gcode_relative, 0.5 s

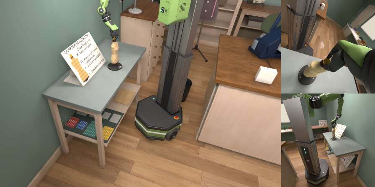R 375 -292 1064, 1 3 -100, -31 95 2, 11, tips 15 28 124, 16 63 125, 7 45 62, -11 43 55. Base. Camera 1221 1092 1811, -50 -59 -64, -79 61 6

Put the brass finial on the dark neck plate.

G91 G1 X0.1 Y0.5 Z-3.8 A-0.6 B-0.7 C0.1 S0.0
M100 (thumb) -1.1 -6.7 1.6
M100 (index) -0.5 8.0 2.8
M100 (middle) 0.0 0.0 1.6
M100 (ring) 0.0 -0.5 1.6
